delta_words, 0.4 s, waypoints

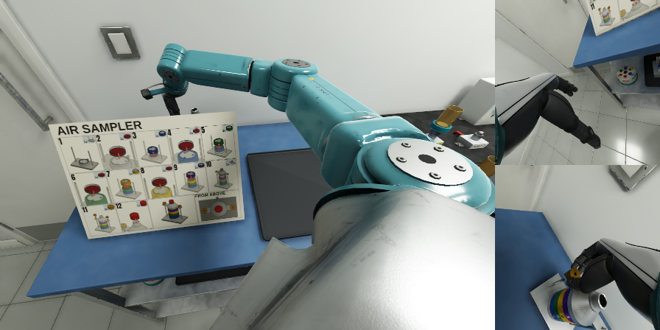R -241 359 571, 0 100 0, -53 0 85, 18, tips 15 31 124, 21 63 125, 4 64 125. L -353 468 -58, 5 100 -4, 79 -6 -61, 96, tips 15 12 123, 21 -106 124, 4 -106 125. Base. Head -53 46. Camera 1361, 0 72 70, 100 0 0

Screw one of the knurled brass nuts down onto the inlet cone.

R left 1 up 1 away 3 cw 48 close 14t502515495i499489497m500496498 L right 0 B500500500
